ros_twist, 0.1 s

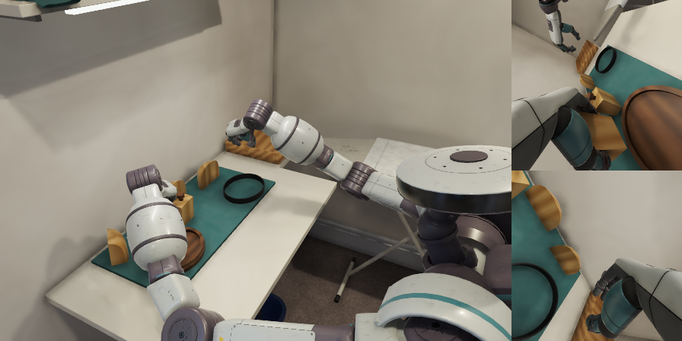R 917 -449 217, 6 -60 -79, 100 10 1, 40, tips 22 28 153, 30 88 155, 6 88 155. L 970 11 143, 44 7 -90, -13 99 1, 73, tips 22 -12 153, 30 -106 155, 6 -106 154. Base. Camera 129 717 936, 46 -72 -52, -85 -53 -1

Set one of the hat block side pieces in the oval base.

right_twist: {linear: {x: 0.000, y: 0.000, z: 0.000}, angular: {x: 0.00, y: 0.00, z: 0.00}}
right_gripper: {position: 0.040}
right_thumb: {thumb_x: 0.000, thumb_y: 0.000, thumb_z: 0.000}
right_index: {index_x: 0.000, index_y: 0.000, index_z: 0.000}
right_middle: {middle_x: 0.000, middle_y: 0.000, middle_z: 0.000}
left_twist: {linear: {x: -0.122, y: 0.058, z: -0.082}, angular: {x: 0.00, y: -0.02, z: -0.09}}
left_gripper: {position: 0.058}
left_thumb: {thumb_x: 0.000, thumb_y: 0.000, thumb_z: 0.000}
left_index: {index_x: 0.000, index_y: 0.000, index_z: 0.000}
left_middle: {middle_x: 0.000, middle_y: 0.000, middle_z: 0.000}
cmd_vel: {linear: {x: 0.000, y: 0.000}, angular: {z: 0.00}}
